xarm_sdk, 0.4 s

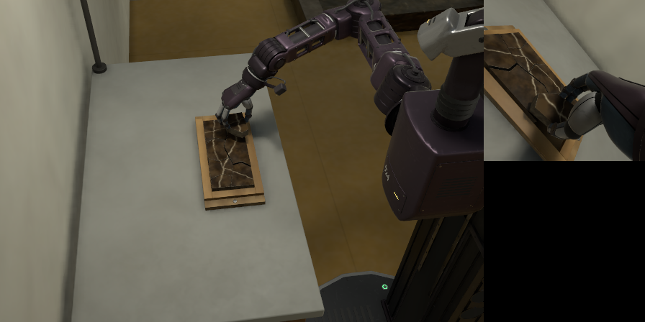R 403 -348 72, 0 1 -100, 97 23 0, 40, tips 12 12 105, 20 64 105, 5 66 105, -9 35 47, -18 35 42. Base. Camera 516 670 1034, -9 -67 -74, -99 12 0
arm.set_servo_cartesian([402.6, -348.3, 72.3, 179.9, -0.5, 103.5])
arm.set_gripper_position(426)
arm.move_thumb(12.4, 11.8, 104.5)
arm.move_index(19.6, 64.0, 105.2)
arm.move_middle(4.9, 65.7, 105.1)
arm.move_ring(-8.8, 35.4, 47.2)
arm.move_little(-18.4, 35.3, 42.4)
base.move(0.0, 0.0, 0.0)

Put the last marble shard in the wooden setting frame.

arm.set_servo_cartesian([405.6, -373.9, 59.6, 180.0, -0.1, 96.3])
arm.set_gripper_position(270)
arm.move_thumb(13.7, 33.9, 100.4)
arm.move_index(18.7, 52.7, 103.2)
arm.move_middle(5.3, 54.3, 102.2)
arm.move_ring(-8.5, 35.2, 47.6)
arm.move_little(-18.0, 35.3, 42.2)
